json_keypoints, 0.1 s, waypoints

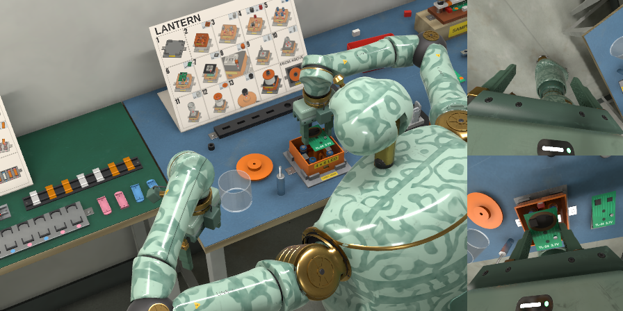R 473 -193 95, 0 0 -100, -33 -94 0, 55. L 350 299 217, 0 0 -100, 32 -95 0, 110. Base. Camera -483 887 1471, 54 -46 -71, -69 -72 -7
{"right": {"points": [472.7, -193.4, 214.9, 485.3, -157.9, 94.9, 460.7, -228.8, 94.8]}, "left": {"points": [349.7, 299.0, 337.4, 370.9, 237.2, 217.6, 328.8, 360.2, 217.3]}, "base": [0.0, 0.0, 0.000]}

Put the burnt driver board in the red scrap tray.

{"right": {"points": [473.0, -192.9, 227.0, 485.1, -159.2, 106.9, 461.9, -227.4, 107.0]}, "left": {"points": [350.8, 298.1, 337.7, 371.0, 236.4, 217.6, 330.1, 359.8, 217.7]}, "base": [0.2, 0.6, 0.000]}
